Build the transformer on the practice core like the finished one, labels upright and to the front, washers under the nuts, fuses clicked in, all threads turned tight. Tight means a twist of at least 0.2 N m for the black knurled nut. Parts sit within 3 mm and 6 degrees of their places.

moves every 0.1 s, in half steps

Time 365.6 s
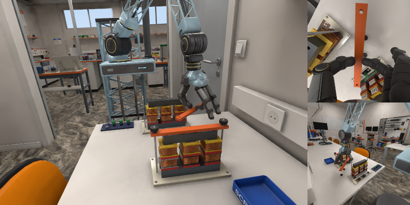C520 R539570421502600498567497426016t500479659i530598675m500518660r470597675e510408488

R398424549504576502500e457434576
R401430547503568501500
R409438544501556502500
R427456536502540503500
R451476524502526503500
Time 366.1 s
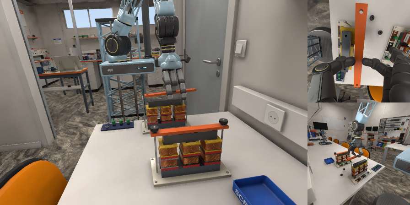C520 R515553433502600498517497402016t500479659i530595676m500518660r470594676e497393505

R475492513
hold
R498498501501500502500
hold
hold
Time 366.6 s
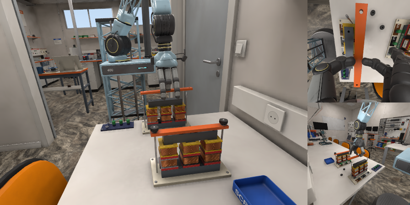C520 R511552435500600498512498401016t500479659i530595676m500518660r470594676e496392506

R498502511
R496504522501500502500
R492510535
R492514537501502502500
R493514529
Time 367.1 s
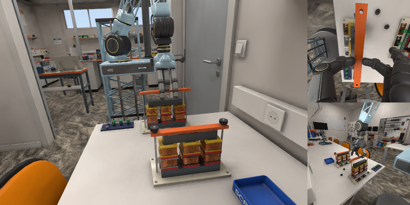C520 R510554441499600499511499401016t500479659i530595676m500518660r470594676e495391508

R497512517503500501500
R498510508
R499508503
R500504500
R500504500
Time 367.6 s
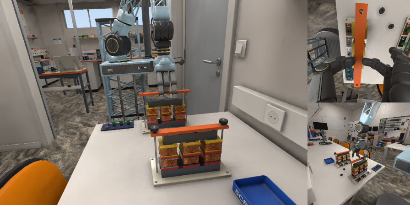C520 R510557444499600500511500401016t500479659i530595676m500518660r470594676e496392507

R499508498
R500510500
R500514500
R500516500
R498518501
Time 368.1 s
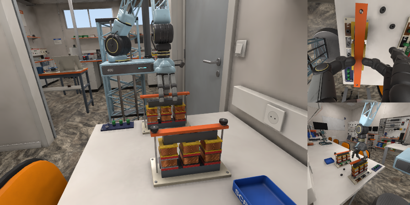C520 R510560444499600500511500401016t500479659i530595676m500518660r470594676e498393505

R498518501e513510491
R500516500
R502512499
R499506498
hold
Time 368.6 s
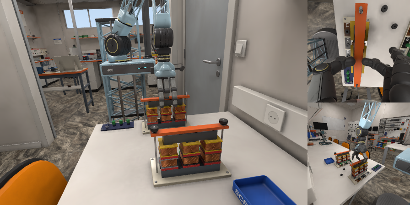C520 R510564444499600500511501401016t500479659i530595676m500518660r470594676e500396502

hold
R500500500
Rt500510494m500485492
R500500500t500503499m500495498
R500500500t500499500m500501500
hold
Rt500499500
Rt500498500m500502500
Rt500497500i500513493m500503500r500514493
Ri500519489r500520489
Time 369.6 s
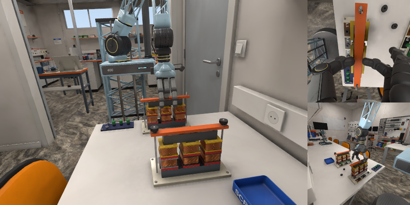C520 R510564444499600500511500401019t500477659i530597676m500520660r470597675e501396502

R498496501t500500499i500523486m500501500r500522487
R498484501i500516489m500499500r500516489
R486472500500492500500i500512491r500511491
R462466502499476498500t500501500i500506495r500507494
R435470501499466498500t500501500r500505496
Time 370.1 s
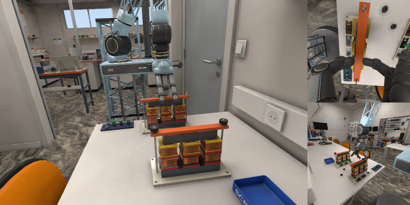C520 R506560444500600500519500402020t500477658i530621661m500520660r470622659e495392504

R418478501500466500500i500504496
R423492502501474502500i500502498
R443508503
R467514501
hold
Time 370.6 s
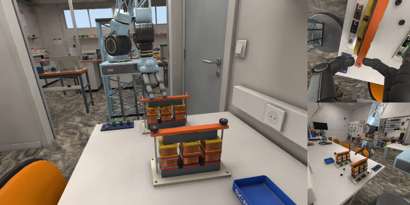C520 R490558444500600500537500407019t500477658i530625657m500520660r470625657e484388500

hold
hold
hold
R499498498
R500492500e505492504
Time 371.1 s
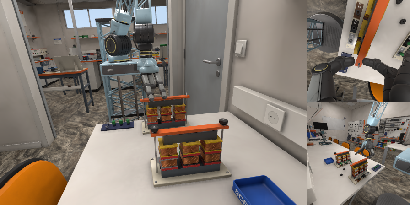C520 R490558444499600500536500407019t500477658i530625657m500520660r470625657e484388500

R500480500e505482504
R500470500e503470501
R500462500e500462500
R498454501e498456504
R498448501e496452508
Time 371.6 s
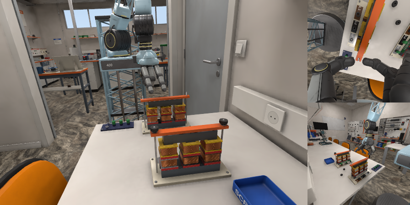C520 R490548444499600500536500407019t500477658i530625657m500520660r470625657e484380501

R500450500e496454505
R500456500e498456501
R500460500e500458500
R500460500e502460499
R500458500e502460499
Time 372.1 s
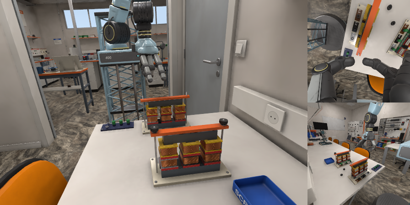C520 R490537444499600500536500407019t500477658i530625657m500520660r470625657e483368502

R500458500e501458502
R500460500e500458500
R500462500e502460499
R500462500e502460499
R500458500e500458500
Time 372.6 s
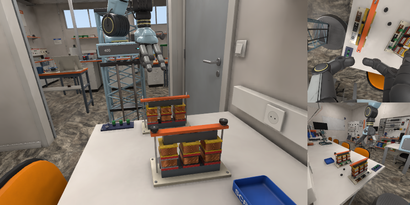C520 R490526444499600500536500407019t500477658i530625657m500520660r470625657e484358502

R498456501e498456501
R498456501e500456500
R500458500e502458499
R500458500e500458500
R500460500e502460499
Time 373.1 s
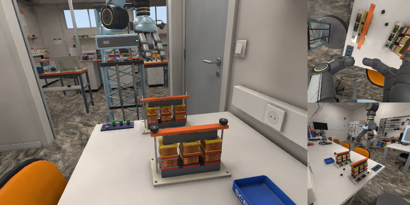C520 R490514444499600500536500407019t500477658i530625657m500520660r470625657e484346502

R499458498e500458500
R499458498e500458500
R500460500e500458500
R500464500e502460496
R500472500e508464490
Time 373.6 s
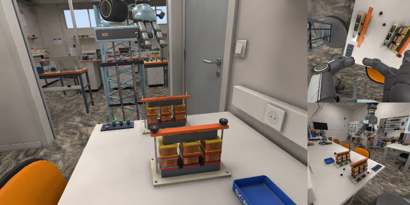C520 R490504444499600500536500407019t500477658i530625657m500520660r470625657e484335502

R500482500e506474491
Re502488496
hold
hold
R500496500
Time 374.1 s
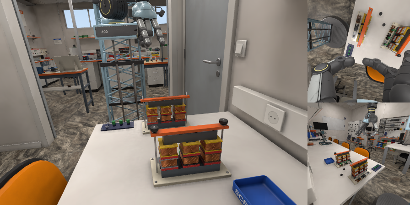C520 R490503444499600500536500407019t500477658i530625657m500520660r470625657e485332500

hold
R497500499
R490508500
R481518501
R468536500e503514462
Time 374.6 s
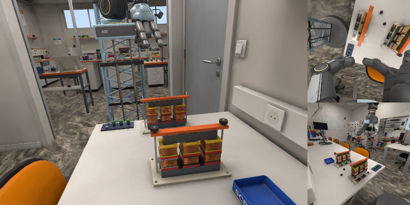C520 R487505444499600500536500407019t500477658i530625657m500520660r470625657e484333498

R458552502e502522443
R455558502e492526432
R460554501e482524432
R462550502e474524431
R465548502e467524428
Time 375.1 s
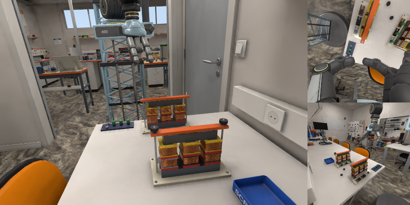C520 R477520445499600500536500407019t500477658i530625657m500520660r470625657e482340481

R466548499499498498500e457526427
R466546499499496498500e450528428
R467546501500494500500e443530428
R470546502500494500500e436532428
R468548500500492500500
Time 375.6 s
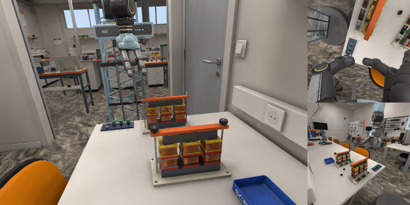C520 R468533445499600500541500409019t500477658i530625657m500520660r470625657e469348462

R464550501499488498500
R462554502499482498500
R460558501499480498500
R454568500500476500500
R445584501500470500500
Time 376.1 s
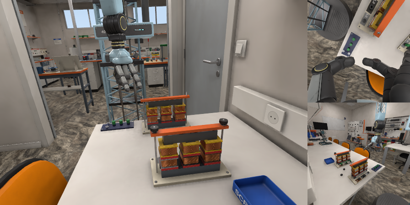C520 R457549445500600500557500418019t500477658i530625657m500520660r470625657e452362442

R437596500500462500500
R432602501499458498500
R433604502499458498500
R433606505500460500500
R433604502498462501500
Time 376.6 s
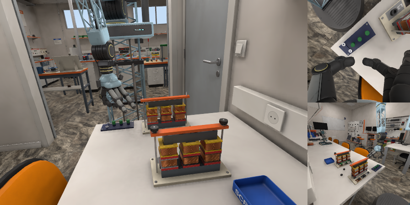C520 R439577445500600500583500445019t500477658i530625657m500520660r470625657e434392423

R440598500498466501500
R450584501498474501500
R467562501500484500500
R481538501500492500500
hold
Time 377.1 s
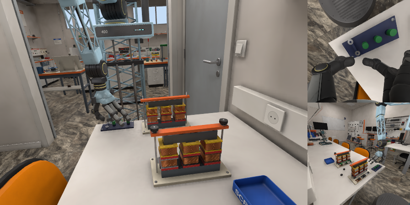C520 R429595446500600501592500461019t500477658i530625657m500520660r470625657e426413416

R498502501498500501500
hold
hold
R499518503
R499534506
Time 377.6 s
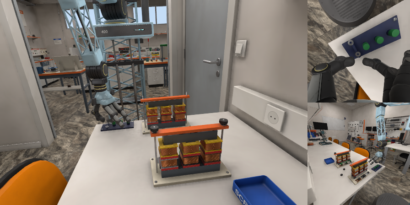C520 R429597446500600500592500460019t500477658i530625657m500520660r470625657e426415416

R501536504
R499528503
R500520500
R500514500
R500508500
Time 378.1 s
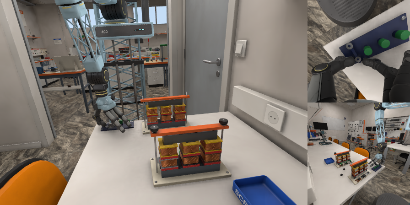C520 R429603446500600500592500460019t500477658i530625657m500520660r470625657e426423414

hold
hold
R500500500
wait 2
Rt500502500m500498500
Rt500505500m500495500
Rm500495500
Rt500504500m500495500
Rt500499500m500495500
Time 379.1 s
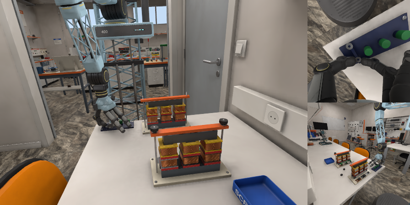C520 R429604446500600500592500460011t500481658i530625657m500515660r470625657e426423414

Rm500495500
Rt500500499m500499499
Rt500503498i500497503m500497497r500498502
Rt500502499i500493506m500498498r500495504
R500494500t500503499m500497498r500494505e489494502
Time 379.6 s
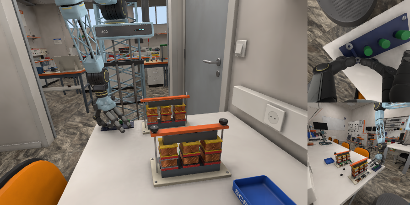C520 R429604447500600500592500461010t500481658i530622659m500514660r470623659e426423414

R500486500r500495504e491488504
R500478500i500496503r500494504e496480505
R500474500i500495503m500497499r500494504e501472504
R500464500i500495504r500494504
R500456500i500495504r500495503
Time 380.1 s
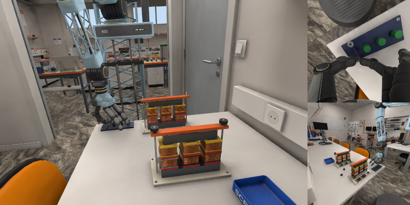C520 R429598446500600500592500460008t500481658i530614665m500512660r470613666e425417416

R501470502i500495503r500496503
R500490500t500503499i500498501r500497502
R500500500i500499500m500496498r500497502
Ri500497501r500497502
R500498500i500496503r500497502
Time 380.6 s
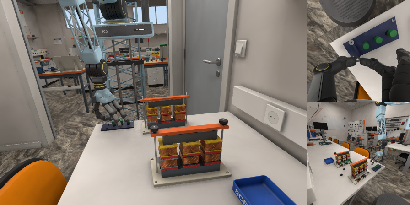C520 R429594447500600500592500460008t500482658i530610668m500512660r470609669e426413417

R503486501500502500500i500496503r500497502
R507470500500506500500i500497502
R522448497500516500500r500498501
R540430494500524500500i500498501m500495498r500498501
R565420492500532500500i500498501r500497501
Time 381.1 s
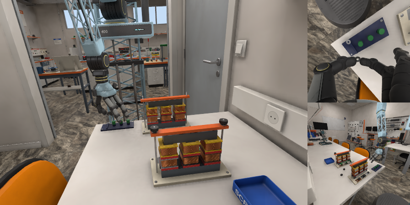C520 R434583446500600500587500451008t500482658i530605671m500512660r470605671e429402420

R585418490500540500500t500504498i500497501r500497502
R598422491502544499500i500497502r500497502
R602428490502540499500i500497501m500495497
R603434487500532500500
R606438488500522500500
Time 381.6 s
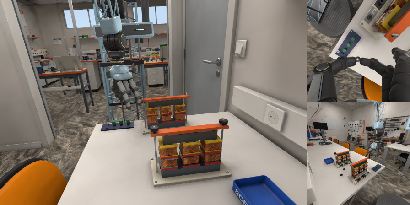C520 R459563443500600499564500423007t500482658i530600673m500512660r470601673e452379430

R601446488502512499500
R594454489e592452556
R575470492e574470544
R554486494e555486530
R529496497
